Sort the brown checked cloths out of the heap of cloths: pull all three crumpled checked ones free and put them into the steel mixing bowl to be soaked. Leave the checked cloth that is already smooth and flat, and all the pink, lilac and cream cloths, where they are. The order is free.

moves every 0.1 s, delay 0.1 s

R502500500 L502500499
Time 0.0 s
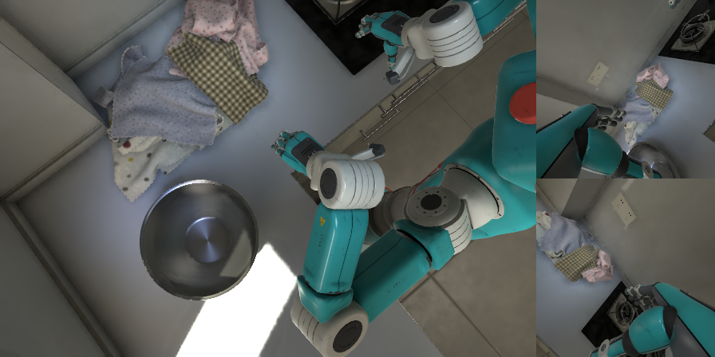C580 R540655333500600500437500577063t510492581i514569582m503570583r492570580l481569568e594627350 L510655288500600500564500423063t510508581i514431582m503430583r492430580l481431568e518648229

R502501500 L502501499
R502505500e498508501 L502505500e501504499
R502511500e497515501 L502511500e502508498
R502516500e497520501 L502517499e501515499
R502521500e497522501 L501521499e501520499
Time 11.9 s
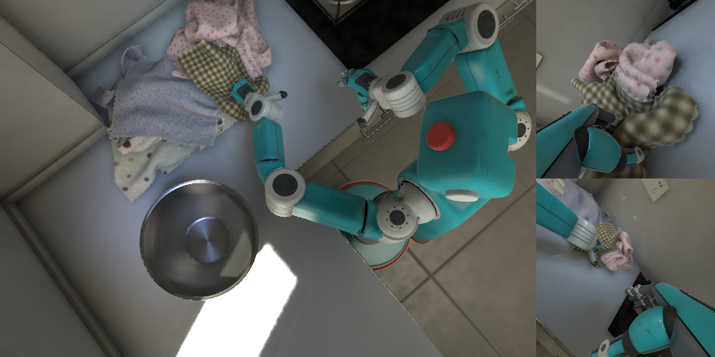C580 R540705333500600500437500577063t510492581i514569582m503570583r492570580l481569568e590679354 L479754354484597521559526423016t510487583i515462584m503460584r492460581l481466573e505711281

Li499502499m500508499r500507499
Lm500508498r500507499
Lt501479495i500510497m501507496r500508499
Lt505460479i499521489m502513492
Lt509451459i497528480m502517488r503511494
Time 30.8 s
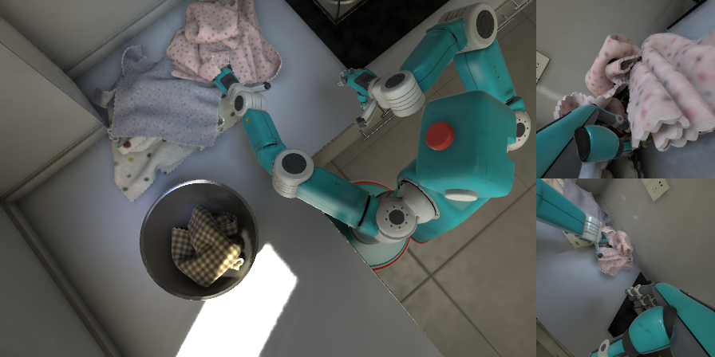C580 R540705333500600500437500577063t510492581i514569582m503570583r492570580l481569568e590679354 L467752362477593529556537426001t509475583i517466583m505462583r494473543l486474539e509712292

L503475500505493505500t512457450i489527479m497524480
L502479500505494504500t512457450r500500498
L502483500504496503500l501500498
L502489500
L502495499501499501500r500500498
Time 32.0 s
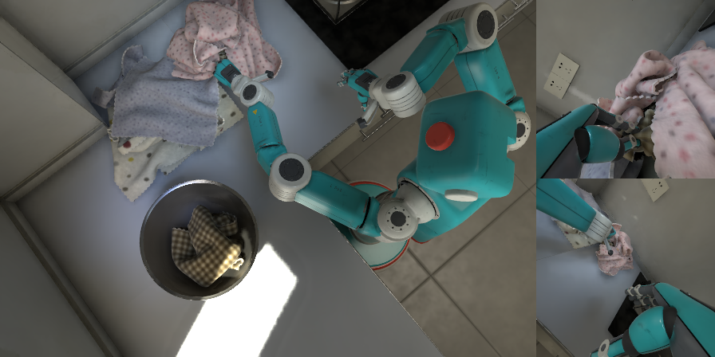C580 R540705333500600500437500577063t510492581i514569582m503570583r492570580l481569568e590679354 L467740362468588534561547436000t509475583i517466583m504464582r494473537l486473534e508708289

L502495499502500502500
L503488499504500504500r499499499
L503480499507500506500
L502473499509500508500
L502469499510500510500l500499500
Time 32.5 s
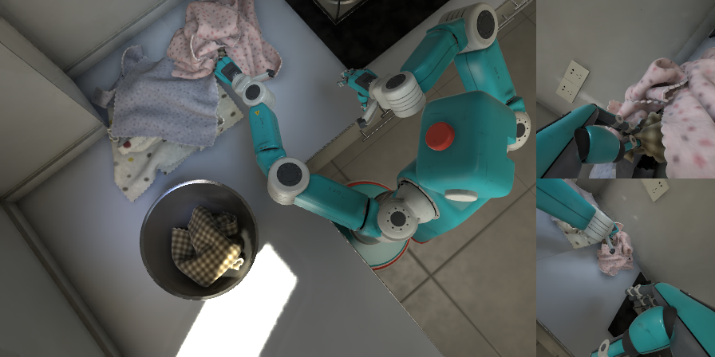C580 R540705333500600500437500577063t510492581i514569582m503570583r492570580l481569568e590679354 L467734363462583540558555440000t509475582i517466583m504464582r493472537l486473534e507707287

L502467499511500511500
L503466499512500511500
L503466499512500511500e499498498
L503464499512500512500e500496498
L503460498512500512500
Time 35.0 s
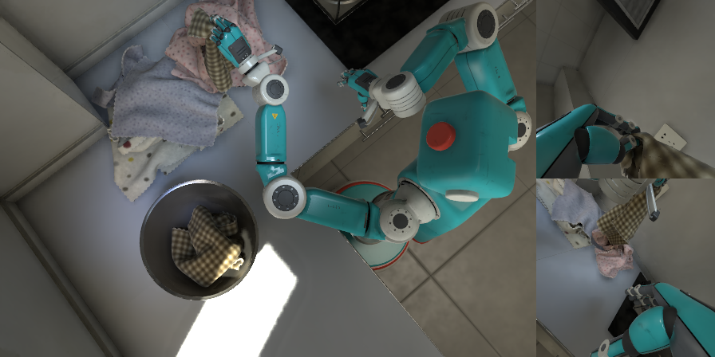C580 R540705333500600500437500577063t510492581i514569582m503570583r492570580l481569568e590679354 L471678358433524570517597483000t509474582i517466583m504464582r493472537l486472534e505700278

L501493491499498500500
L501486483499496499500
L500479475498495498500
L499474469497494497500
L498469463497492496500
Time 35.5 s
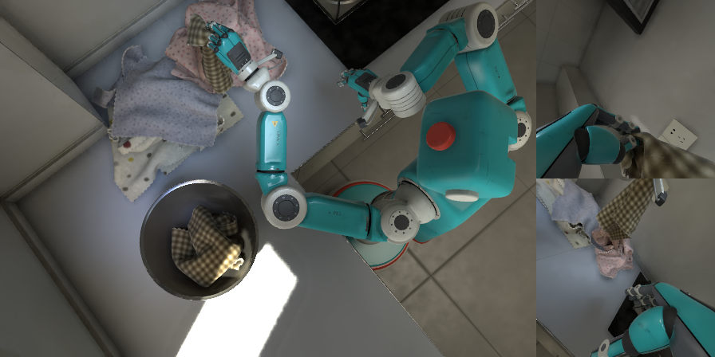C580 R540705333500600500437500577063t510492581i514569582m503570583r492570580l481569568e590679354 L470672350430528565520596481000t509474582i517466583m504464582r493472537l486472534e504697274

L498466459497491496500e504482478
L498468455496491496500e505484477
L497472452496491496500e505489477
L496479451498488497500e505493477
L497485450499485497500
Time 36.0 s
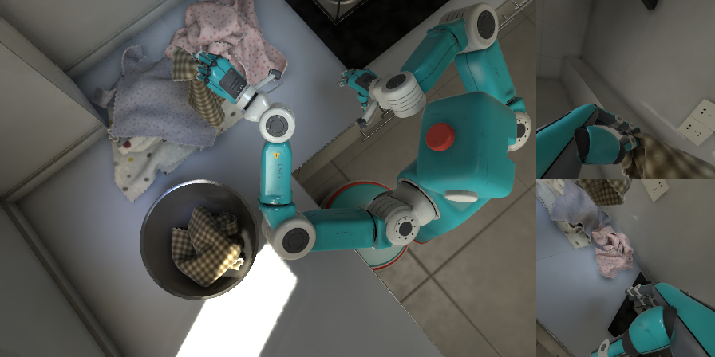C580 R540705333500600500437500577063t510492581i514569582m503570583r492570580l481569568e590679354 L467656326422537551531593480000t509474582i517467583m504464582r493472537l486472534e506689261

L497491449499484497500
L496495447499484498500
L495497446499484498500i489526480
L496497446500484498500
L496497447500484498500
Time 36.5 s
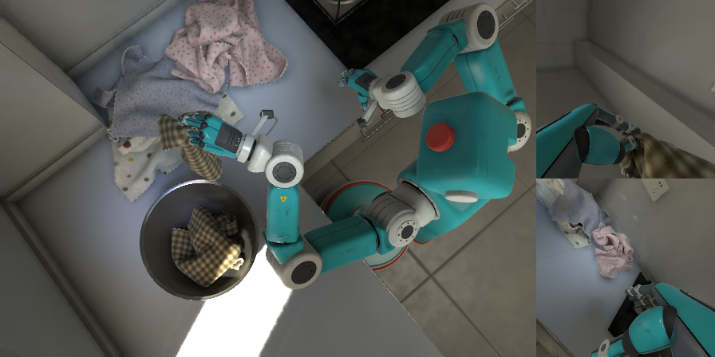C580 R540705333500600500437500577063t510492581i514569582m503570583r492570580l481569568e590679354 L464653298413541527540591489000t509475582i517467583m504464582r493472537l486472534e509691248

L496497447499485498500
L496498446499484498500
L495500447500484498500
L495510452500485496500
L496522460500487493500
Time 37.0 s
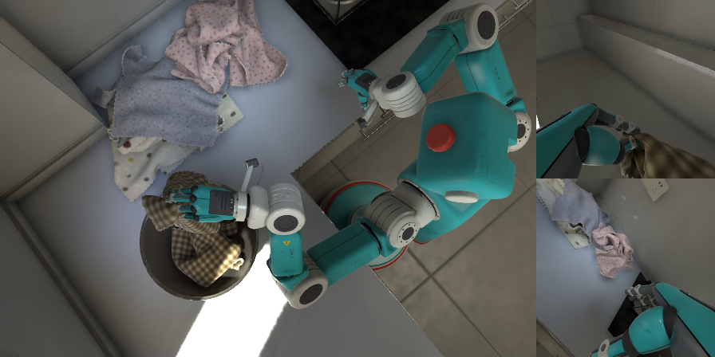C580 R540705333500600500437500577063t510492581i514569582m503570583r492570580l481569568e590679354 L461653269411545501545589500000t508474582i517467583m504465582r493472537l486472534e511696240

L498535473500492488500
L499545485500497485500
L500551494501499484500
L500553499502500484500
Re499501500 L500553500502500484500e509518491
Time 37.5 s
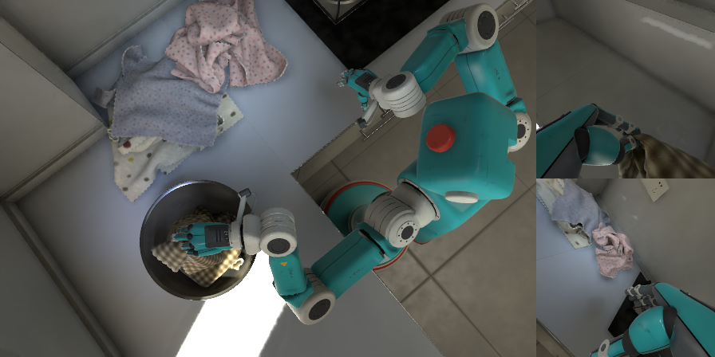C580 R540705333500600500437500577063t510492581i514569582m503570583r492570580l481569568e590679354 L460676258424565493565576506000t508475582i516468583m504465582r493472537l486472534e516705231

L500553500501500484500
L500553500501500485500
L500553500501500485500
L501552500502500485500
L500550500501500485500m498522482e507509495
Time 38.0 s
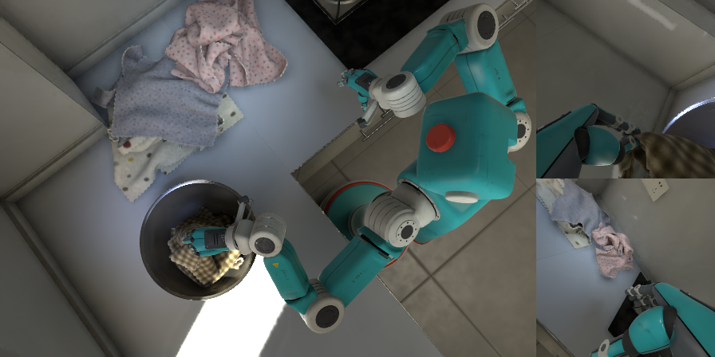C580 R540705333500600500437500577063t510492581i514569582m503570583r492570580l481569568e590679354 L459706258446584495583555508000t508475582i516468583m504465581r493472537l486472534e522714226

L500545499501500487500e504507498
L500537500501500489500e503506499
L501528500501500491500e501502500
L501520500501500494500
L501510500
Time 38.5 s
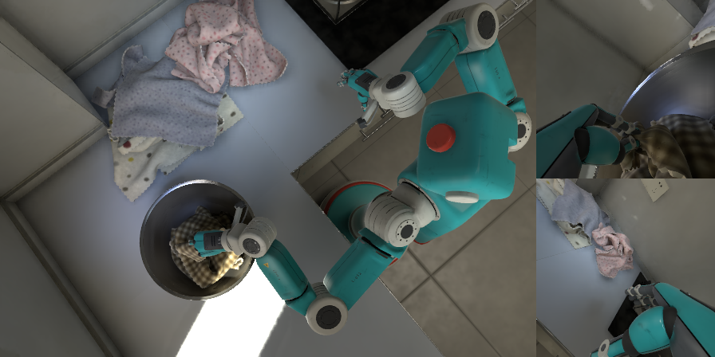C580 R540705333500600500437500577063t510492581i514569582m503570583r492570580l481569568e590679354 L459727258464593497593536509000t508475582i516468583m504466581r493472537l486472534e525717224

L501502500500500499500
hold
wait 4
L501498500
hold
hold
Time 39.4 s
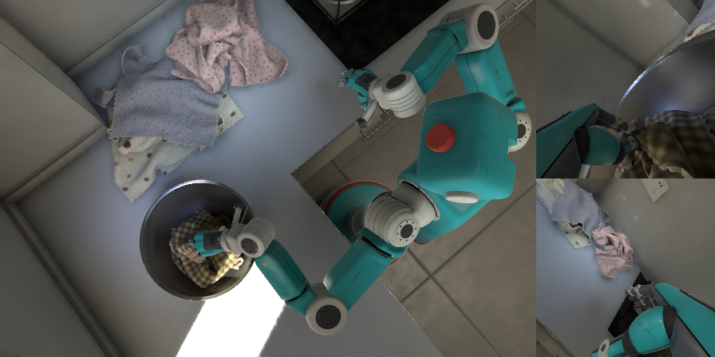C580 R540705333500600500437500577063t510492581i514569582m503570583r492570580l481569568e590679354 L459728259466594497593534509000t508475582i516468583m504466581r493472537l486472534e525717224

hold
Lt511457461i491521485m499518486r500500501
Lt505474487i498502499m500499499l501501502
Lt502505502i500476503m501474503r500501503l501502503
Lt502534499i499467500m500466501r500502505l501502504
Lt502543498i499463496m500466498l500501504
Lt500532497i499479496m500483498
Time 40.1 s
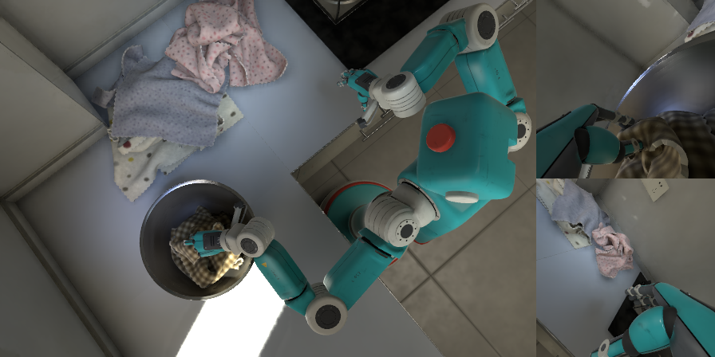C580 R540705333500600500437500577063t510492581i514569582m503570583r492570580l481569568e590679354 L459728259466594497593534509036t510488584i516444585m504440584r493473541l486474537e525717224

Lt500512497i500491497m500495499l500500501
Lt500501500i500499500r500500501
Lm500502500
hold
hold
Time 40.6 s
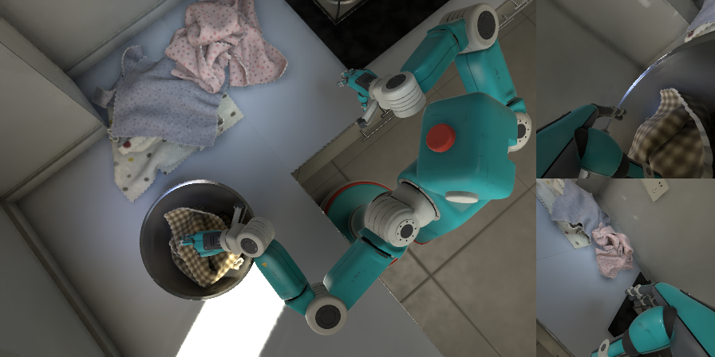C580 R540705333500600500437500577063t510492581i514569582m503570583r492570580l481569568e590679354 L459728259466594497593534509063t510509581i516430582m504430582r493474543l486474539e525717224

hold
hold
hold
L504495500500501500500
L507489500500502498500
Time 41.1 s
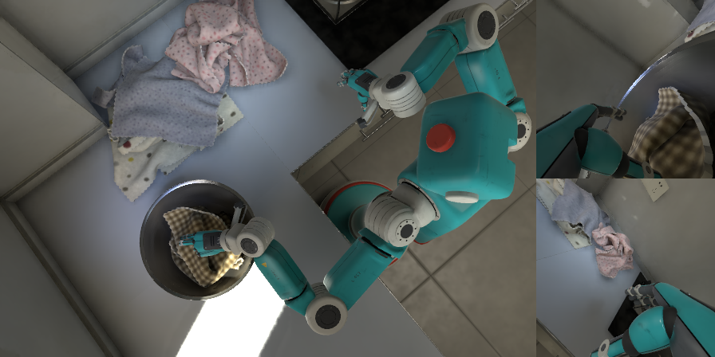C580 R540705333500600500437500577063t510492581i514569582m503570583r492570580l481569568e590679354 L459728259466594497593534509063t510508581i516430582m504430582r493474543l486474539e525717224

L510483500500502498500
L510480500500502498500
L509476500500502499500
L509472501500502501500
L509469501500502502500
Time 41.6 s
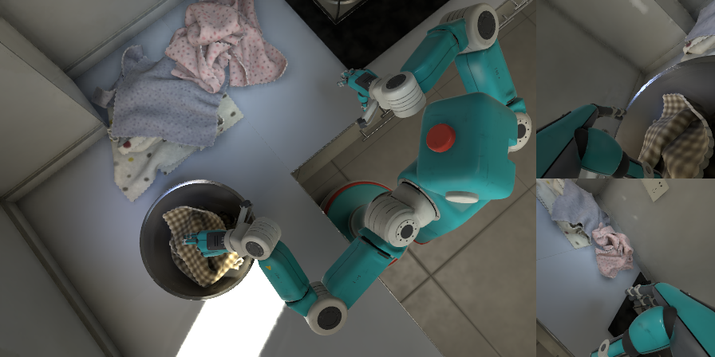C580 R540705333500600500437500577063t510492581i514569582m503570583r492570580l481569568e590679354 L463718259468595498595532505063t510508581i516430582m504430582r493474543l486474539e524716225

L509468500500502503500
L507471500
L506477500500501502500
L504485500
L503493500
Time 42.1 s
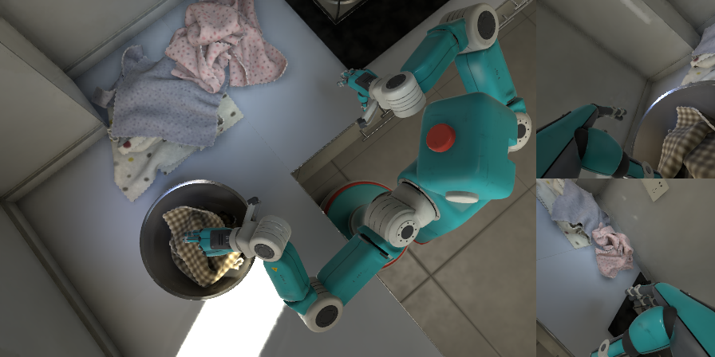C580 R540705333500600500437500577063t510492581i514569582m503570583r492570580l481569568e590679354 L466704259464593499593536503063t510508581i516430582m504430582r493474543l486474539e521712227

hold
hold
hold
hold
hold
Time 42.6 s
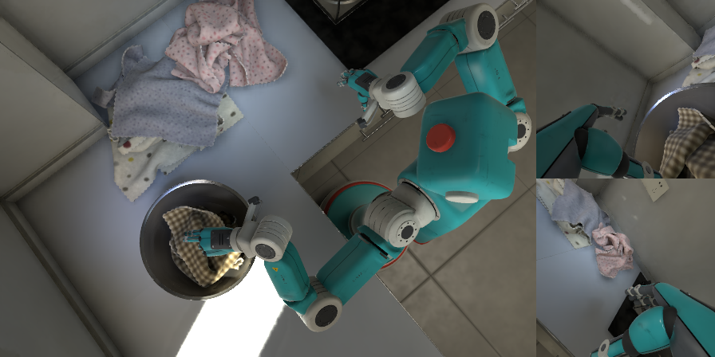C580 R540705333500600500437500577063t510492581i514569582m503570583r492570580l481569568e590679354 L466703259464593499593536503063t510508581i516430582m504430582r493474543l486474539e520711227

hold
hold
hold
hold
hold
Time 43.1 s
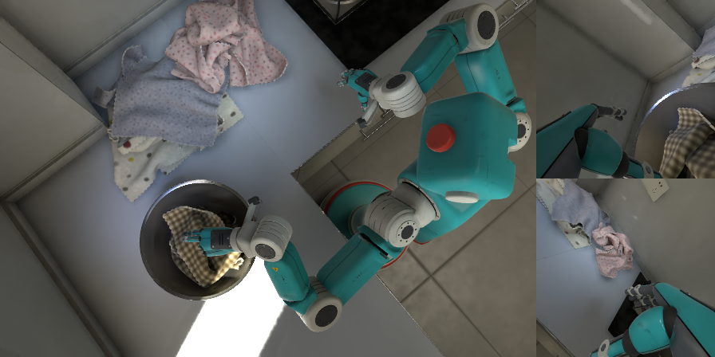C580 R540705333500600500437500577063t510492581i514569582m503570583r492570580l481569568e590679354 L466703259464593499593536503063t510508581i516430582m504430582r493474543l486474539e520711227

done
